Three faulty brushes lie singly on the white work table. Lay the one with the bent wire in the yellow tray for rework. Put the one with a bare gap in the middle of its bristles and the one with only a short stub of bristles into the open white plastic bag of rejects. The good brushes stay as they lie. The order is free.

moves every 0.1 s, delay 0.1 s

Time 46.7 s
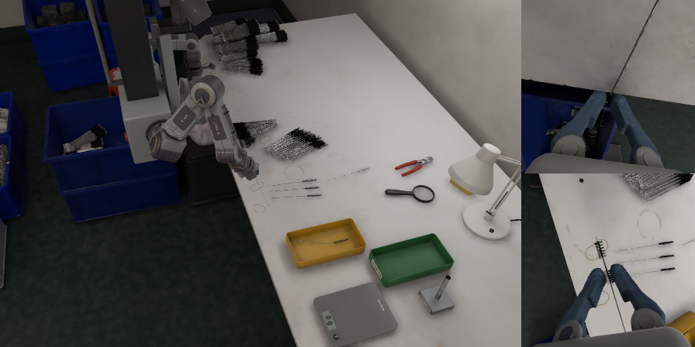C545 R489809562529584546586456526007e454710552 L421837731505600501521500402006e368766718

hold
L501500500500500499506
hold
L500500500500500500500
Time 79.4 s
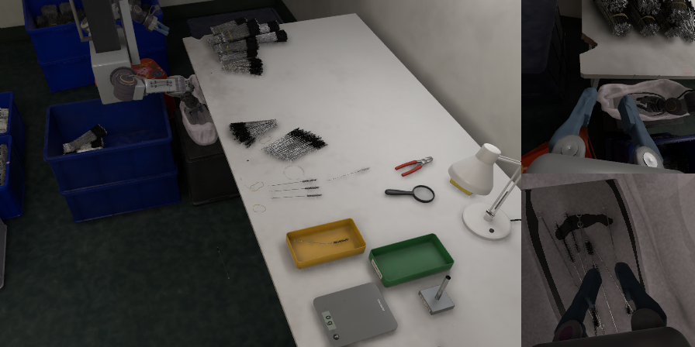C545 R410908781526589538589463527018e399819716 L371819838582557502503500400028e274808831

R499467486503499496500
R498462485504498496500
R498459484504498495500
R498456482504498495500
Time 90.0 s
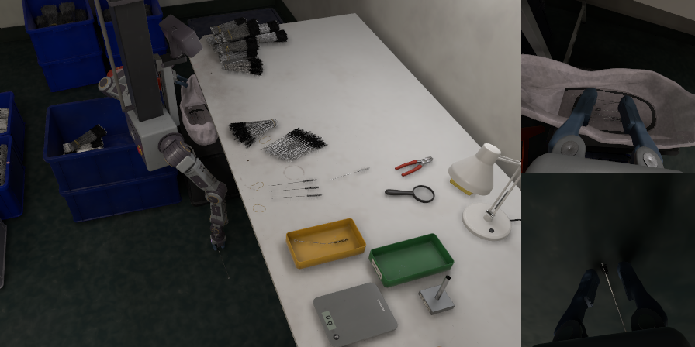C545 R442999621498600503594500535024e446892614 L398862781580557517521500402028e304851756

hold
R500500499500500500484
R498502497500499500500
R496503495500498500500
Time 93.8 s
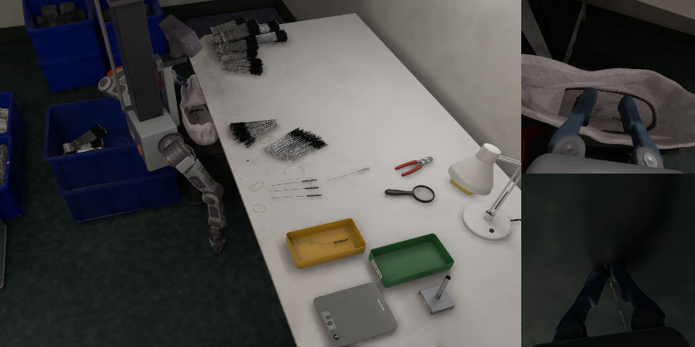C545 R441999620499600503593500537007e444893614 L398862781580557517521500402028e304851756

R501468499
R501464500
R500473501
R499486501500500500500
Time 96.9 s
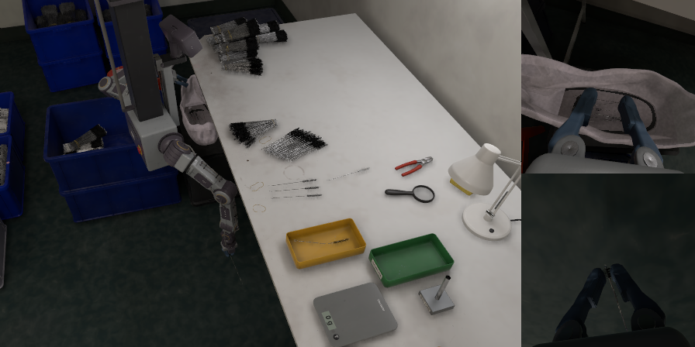C545 R458991599499600503593500537007e458875598 L398862781580557517521500402028e304851756

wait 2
B500501500
B499503499
B499505498
B499506498
R499500501 B498507498
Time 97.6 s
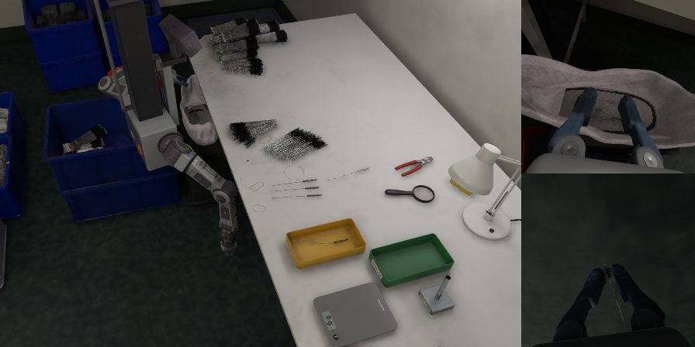C545 R457991600499600503593500536007e456875599 L398862782580557517521500402028e303851758

B498508498
B498509498
B498509497
B498509497
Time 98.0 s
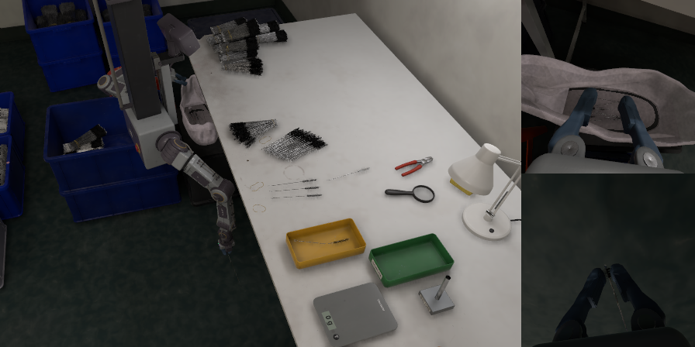C545 R454991602499600503593500536007e453875602 L396862785580557516520500402028e301851761

B498510497
B498510497
B498509497
B498509498
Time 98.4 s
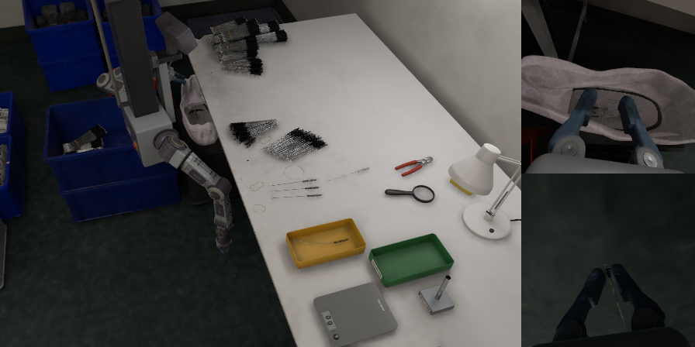C545 R450991605499600503594500535007e450875604 L395862788580557516519500402028e299851765

B498508498
B498507498
B498506498
B499505499
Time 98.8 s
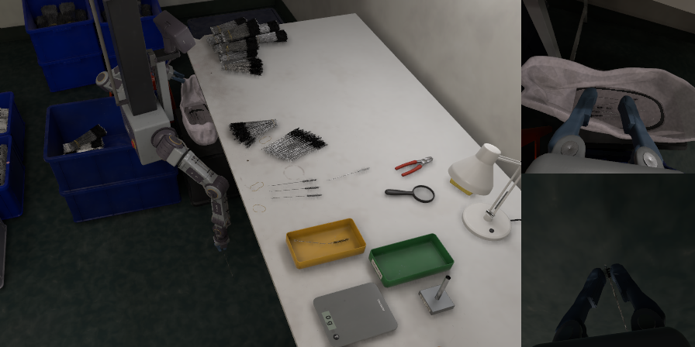C545 R447991607499600503594500534007e447875606 L393862790580557515519500402028e298851768

hold
B500501499
hold
B499502500
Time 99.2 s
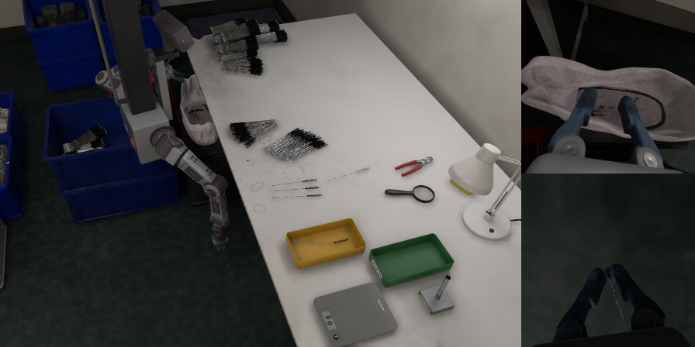C545 R447991608499600503594500534007e447875607 L393862791581557515518500402028e297851769

B499503500
B499505499
B499506498
B498507498
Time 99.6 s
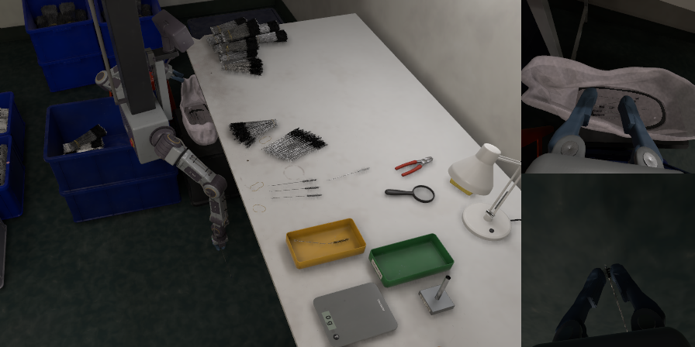C545 R445991609499600503594500534007e445875608 L392862792581557515518500402028e296851771

B498508497
B498509497
R499500500 B498509497
B498509498
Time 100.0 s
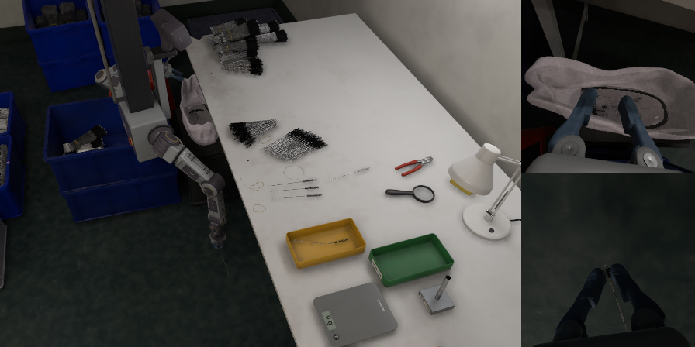C545 R443991611499600503594500533007e442875610 L391862795581557514517499402028e295851774

B498510497
B498510497
B498509497
B498509498
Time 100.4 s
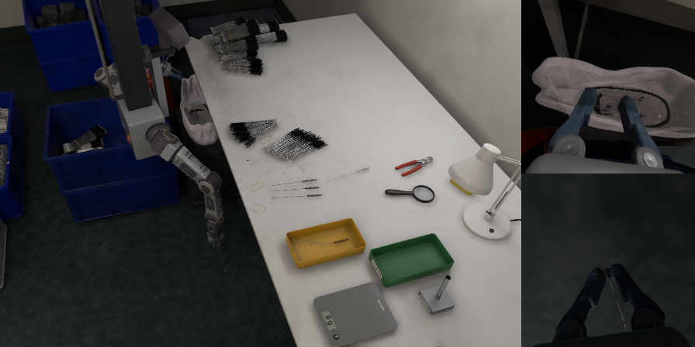C545 R439991614499600503595500532007e439875613 L389862798581557513517500401028e293851778

B498508498
B498507498
B498506498
B499505499
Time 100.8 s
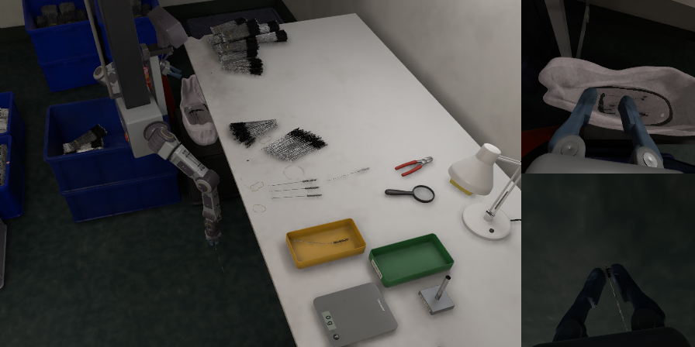C545 R437991616499600503595500532007e437875615 L387862801581557513516500401028e291851781

B500503499
hold
hold
B499501500
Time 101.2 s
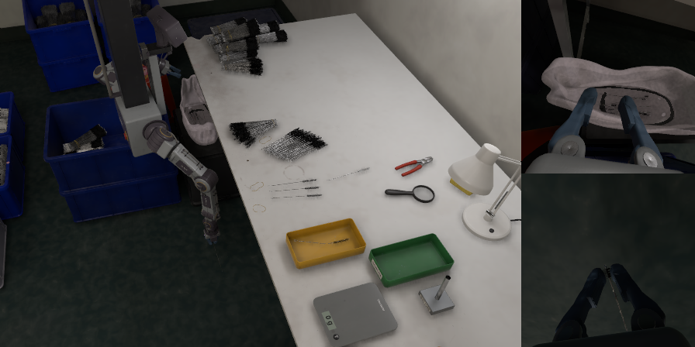C545 R436991617499600503595500531007e436875616 L387862802581557513516500401028e291851782

B499503499
B499505498
B499506498
B498507498
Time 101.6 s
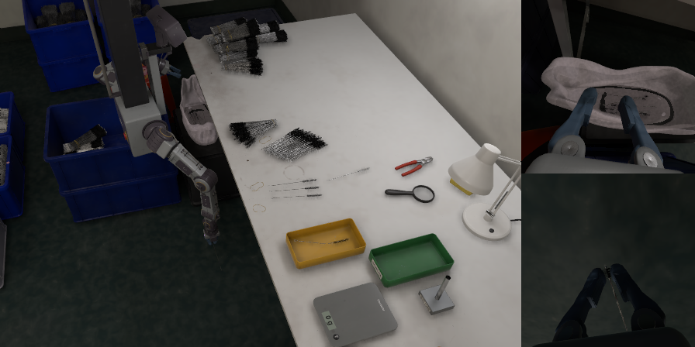C545 R435991617499600503595500531007e435875617 L387862803581557512515500401028e291851784

B498508498
B498509498
B498509497
B498510497
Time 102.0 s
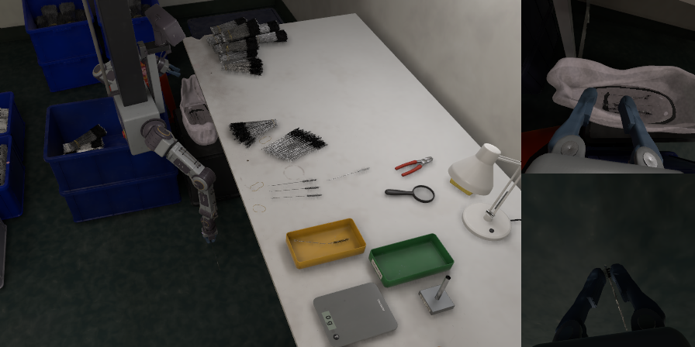C545 R432991620499600503595500530007e432875619 L385862805581557512515499401028e289851787

B498510497
B498510497
B498509497
B498509498
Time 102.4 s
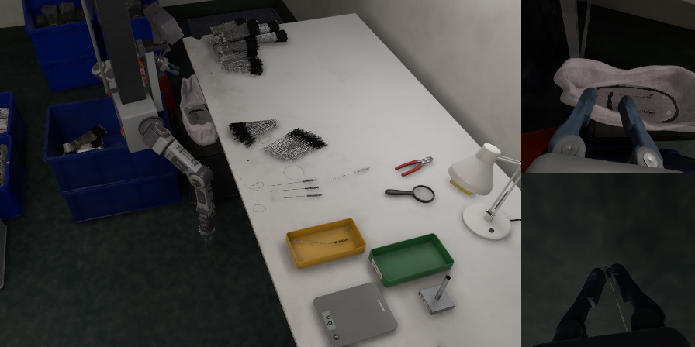C545 R429991623499600503596500529007e428875622 L384862809581557511514500401028e287851792

B498508498
B498507498
B498506498
B499505499
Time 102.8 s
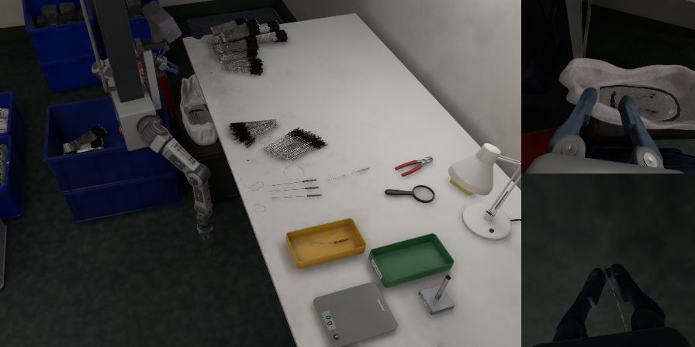C545 R426991625499600503596500529007e426875625 L382862812581557510513500401028e286851795

hold
B500501499
hold
B499502500
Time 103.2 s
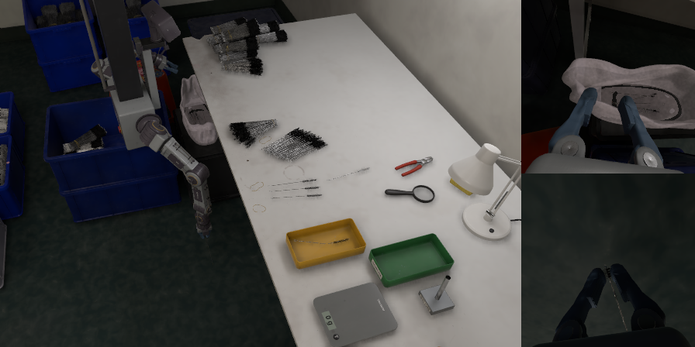C545 R425991626499600503596500529007e425875625 L382862812581557510513500401028e286851796

B499503500
B499504499
B499506498
B498507498
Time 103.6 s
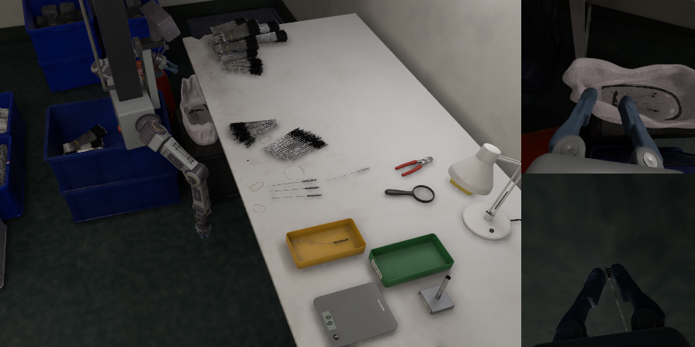C545 R424991627499600503596500528007e424875626 L381862813581557510513500401028e285851797

B498508497
B498509497
B498509497
B498509498
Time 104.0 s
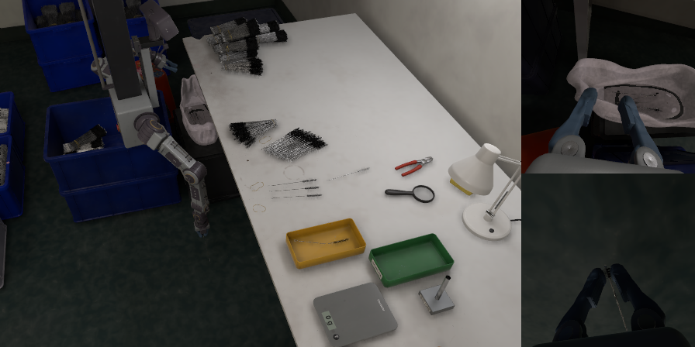C545 R421991629499600503596500528007e421875629 L380862816581557509512500401028e283851801

B498510497
B498510497
B498509497
B498509498
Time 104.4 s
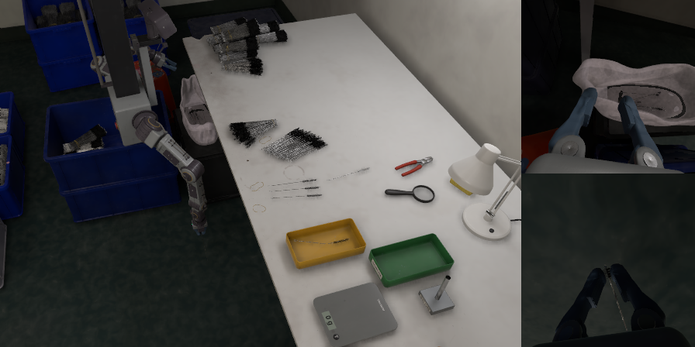C545 R418991632499600503596500527007e418875632 L379862819581557509511500401028e282851805

B498508498
B498507498
B498506498
B499505498
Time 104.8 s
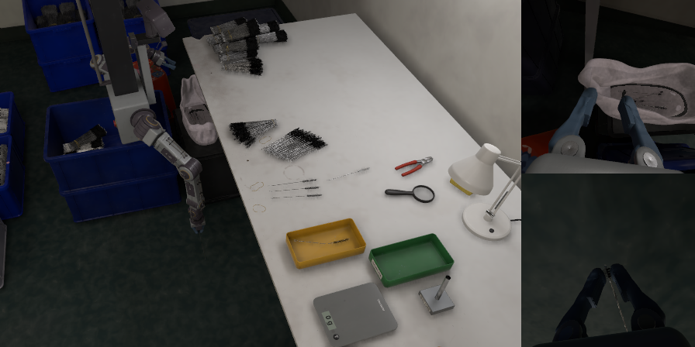C545 R416991635499600503597500526007e416875634 L377862822581557508510500401028e280851808

B499503499
B500502500
hold
B500501500
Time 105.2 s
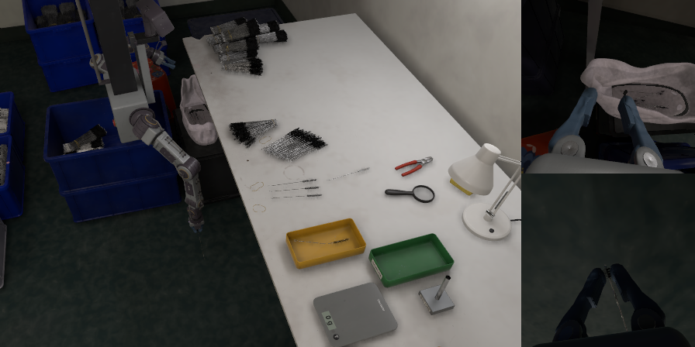C545 R415991636499600503597500526007e415875635 L377862823581557508510500401028e280851809

B499502499
B499504498
B499506498
B498507498
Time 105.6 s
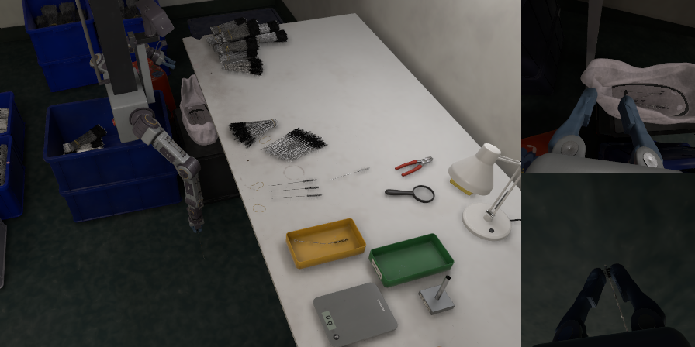C545 R414991636499600503597500526007e414875636 L377862824582557508510499400028e279851811

B498508498
B498509498
B498509497
B498509497
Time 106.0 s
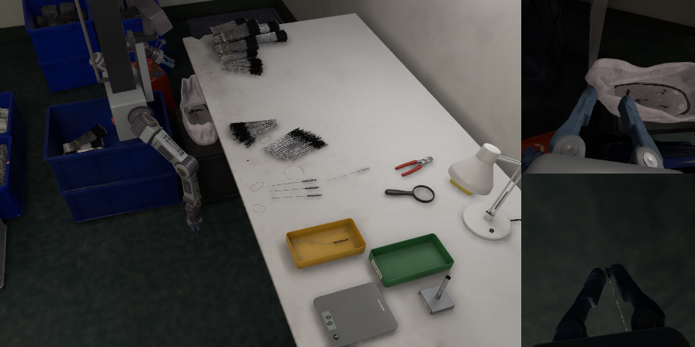C545 R411991639499600503597500525007e411875638 L375862827582557507509500400028e278851814

B498510497
B498510497
B498510497
B498509498
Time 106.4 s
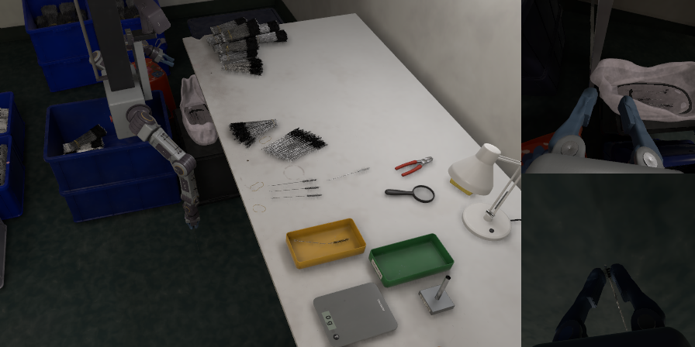C545 R408991642499600503597500524007e408875642 L374862830582557506508500400028e277851819

B498508498
B498507498
B498506498
B499505498
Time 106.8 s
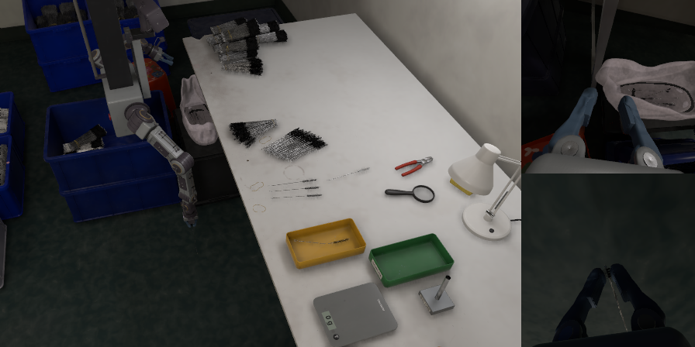C545 R406991645499600503597500523007e406875644 L373862833582557506507500400028e275851822

B499504499
B499503500
B499502499
B498510497
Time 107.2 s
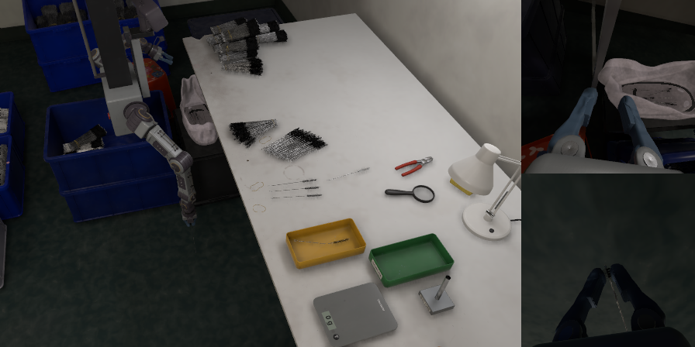C545 R405991646499600503597500523007e405875645 L372862834582557506507500400028e275851823

B495524493
B492536489
B491540488
B492534491
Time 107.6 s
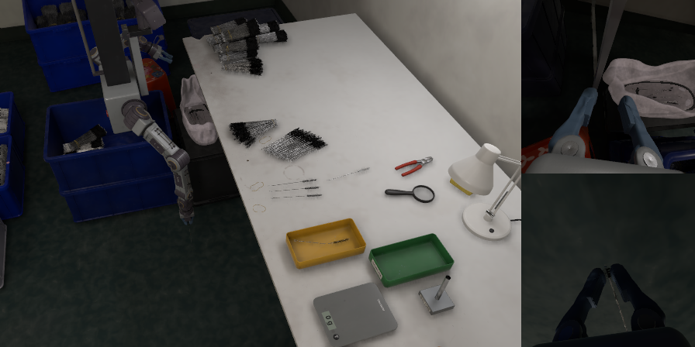C545 R397991653499600503598500521007e395875655 L369862842582557504505499400028e270851836

B496518495
hold
hold
hold
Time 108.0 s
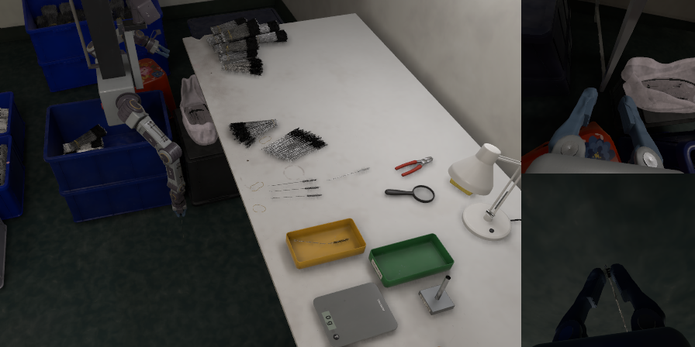C545 R392991659500600503598500519007e392875658 L366862849582557502503500400028e269851841

hold
hold
hold
hold
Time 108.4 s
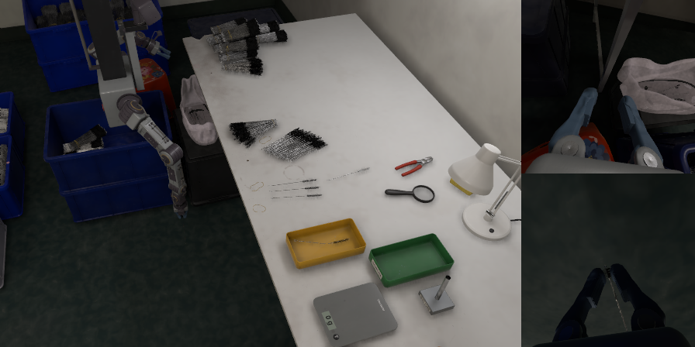C545 R391991660499600504598500519007e392875658 L366862849582558503503500400028e269851841

hold
hold
hold
hold
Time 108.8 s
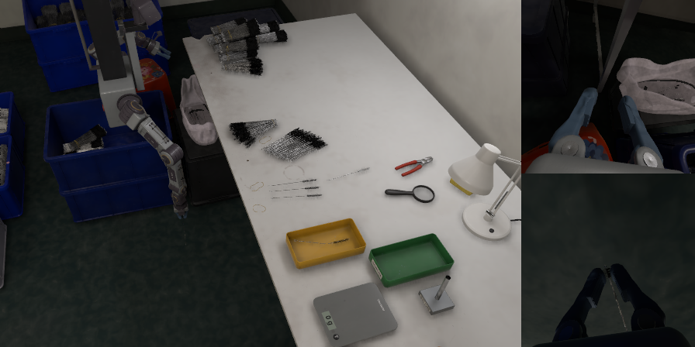C545 R392991658500600503598500519007e392875658 L367862848582557502503499400028e269851841

hold
hold
R501496499e500496500 L501497499e500497500
R500491500e500491500 L500491500e500491500
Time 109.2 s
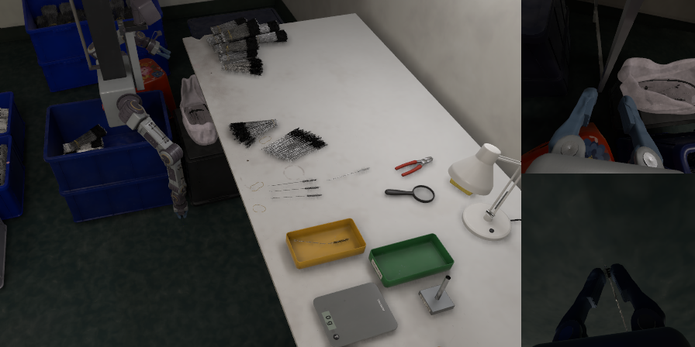C545 R392991659500600503598500519007e392875658 L367862848582557502503499400028e269851841

R499484501e500484500 L499484501e500484500
R500478501e500478500 L500478500e500478500
R500472500e501472499 L500472500e501474501
R501469499e502469497 L500468500e502472502
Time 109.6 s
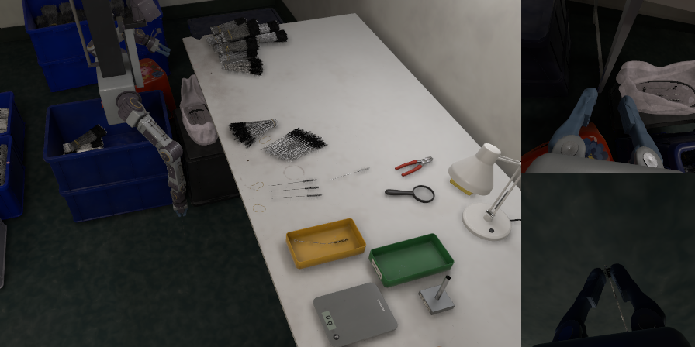C545 R392985659500600503598500519007e392867658 L367855848582557503503500400028e269844841

R500471500e502471498 L500470500e501473502
R500473500e501473499 L500474500e501475501
R499475500e500475500 L500475500e500475500
R500475500e500475500 L500475500e500475500
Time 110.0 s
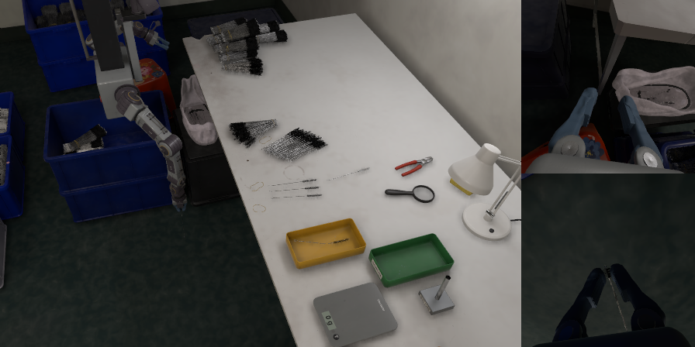C545 R392974659500600503598500519007e393857657 L367845848582558502503499400028e270834841

R500476500e500476500 L500476500e500475500
R500476500e500476500 L500476500e500476500
R500477500e499477501 L500477500e500476500
R500475500e500475500 L500475500e500475500
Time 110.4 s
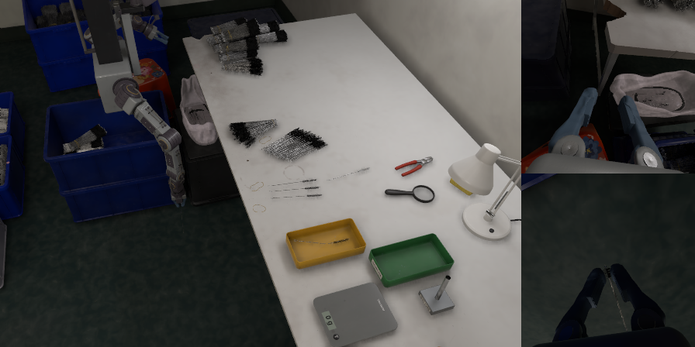C545 R392966659500600503598500519007e393848657 L367836848582557502503500400028e270825841

R500475500e500475500 L500475500e500475500
R500476500e500476500 L500476500e500475500
R500476500e500476500 L500476500e500476500
R500476500e500476500 L500476500e500476500
